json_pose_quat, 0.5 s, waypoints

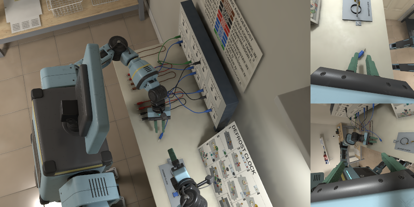R 407 -232 388, 2 84 -55, 23 -54 -81, 110. L 418 32 55, -13 -56 -82, -97 23 0, 23. Base. Camera 257 -527 1623, 10 41 -91, 96 -29 -2
{"right": {"position": [0.407, -0.232, 0.388], "rotation": [0.472, -0.874, -0.098, -0.062], "gripper": 0.110}, "left": {"position": [0.418, 0.032, 0.055], "rotation": [0.237, 0.593, -0.746, 0.188], "gripper": 0.023}, "base": [0.000, 0.000, 0.000]}

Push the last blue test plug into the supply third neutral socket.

{"right": {"position": [0.406, -0.232, 0.388], "rotation": [0.468, -0.876, -0.098, -0.067]}, "left": {"position": [0.419, 0.025, 0.027], "rotation": [0.237, 0.594, -0.746, 0.188], "gripper": 0.036}}
